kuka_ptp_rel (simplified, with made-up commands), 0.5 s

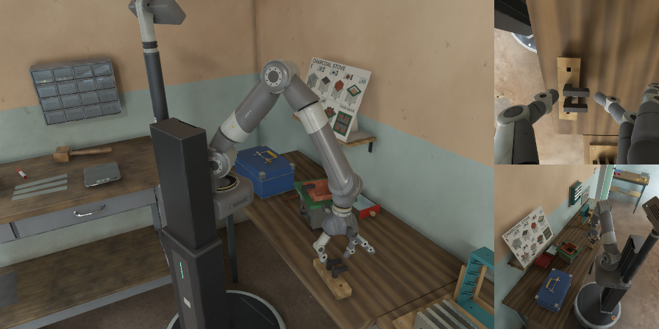R joints 55 32 -21 117 3 42 -71, 186 -450 88, -6 2 -100, 91 -42 -6, 65, tips 0 -45 176, 30 122 159, 0 43 178, -30 125 157. Torso joints 793. Base. Camera -662 -985 931, 59 67 -45, 73 -68 -5

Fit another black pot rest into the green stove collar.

PTP_REL {A1 0.51, A2 1.91, A3 0.72, A4 -0.17, A5 1.38, A6 -1.79, A7 0.43}
GRIP(47.9)
SET_thumb({thumb_x 0.0, thumb_y 9.3, thumb_z 0.0})
SET_index({index_x 0.0, index_y -1.8, index_z 1.8})
SET_middle({middle_x 0.0, middle_y -10.2, middle_z 0.0})
